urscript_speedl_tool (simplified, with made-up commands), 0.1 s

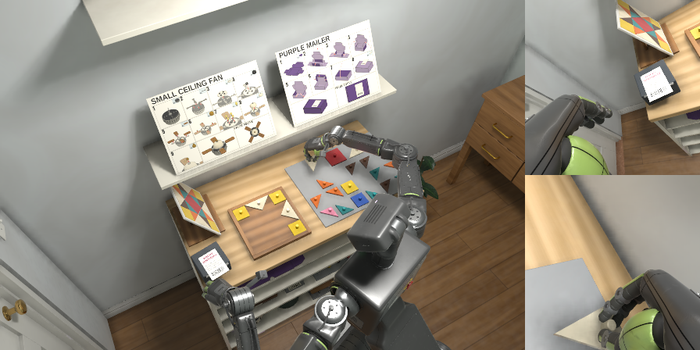R 152 1520 1276, 1 100 0, -86 1 50, 6, tips 15 36 124, 24 56 126, 6 58 125, -10 41 60, -21 41 54. L -179 1276 508, 1 100 0, 72 -1 -70, 96, tips 15 12 123, 21 -106 124, 4 -106 125, -13 -107 122, -28 -104 102. Base. Camera 2400, -4 79 62, 100 5 0

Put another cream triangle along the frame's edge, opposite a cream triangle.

right: speedl(in_tool([0.206, -0.036, -0.045, 0.01, 0.00, 0.31]), a=5)
right: rq_move(255)
right: set_thumb([0.000, 0.000, 0.000])
right: set_index([0.000, 0.000, 0.000])
right: set_middle([0.000, 0.000, 0.000])
right: set_ring([0.000, 0.000, 0.000])
right: set_little([0.000, 0.000, 0.000])
left: speedl(in_tool([0.000, 0.000, 0.000, 0.00, 0.00, 0.00]), a=5)
left: rq_move(0)
left: set_thumb([0.000, 0.000, 0.000])
left: set_index([0.000, 0.000, 0.000])
left: set_middle([0.000, 0.000, 0.000])
left: set_ring([0.000, 0.000, 0.000])
left: set_little([0.000, 0.000, 0.000])
set_base([0.000, 0.000, 0.00])
